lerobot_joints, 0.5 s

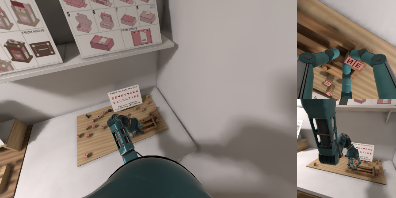R joints -35 14 90 -48 -104 -93, 446 135 57, 10 -8 -99, -44 89 -12, 25, tips 0 -25 152, 16 9 153, -17 10 153. Torso joints 715. Base. Camera 107 7 825, 64 6 -76, 9 -100 0
{"j1.pos": -34.9, "j2.pos": 14.2, "j3.pos": 90.0, "j4.pos": -48.5, "j5.pos": -103.7, "j6.pos": -92.6, "grip.pos": 17, "thumb_x.pos": 0.0, "thumb_y.pos": -25.2, "thumb_z.pos": 152.1, "index_x.pos": 15.6, "index_y.pos": 9.0, "index_z.pos": 152.9, "middle_x.pos": -16.9, "middle_y.pos": 9.8, "middle_z.pos": 153.4, "t1.pos": 714.5, "forward.pos": 0.0, "left.pos": 0.0, "turn_left.pos": 0.0}

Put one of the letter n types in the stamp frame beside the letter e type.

{"j1.pos": -34.9, "j2.pos": 14.1, "j3.pos": 90.2, "j4.pos": -48.5, "j5.pos": -103.7, "j6.pos": -92.5, "grip.pos": 21, "thumb_x.pos": 0.0, "thumb_y.pos": -25.3, "thumb_z.pos": 152.1, "index_x.pos": 20.6, "index_y.pos": 12.2, "index_z.pos": 152.9, "middle_x.pos": -20.3, "middle_y.pos": 11.7, "middle_z.pos": 152.4, "t1.pos": 714.5, "forward.pos": 0.0, "left.pos": 0.0, "turn_left.pos": 0.0}
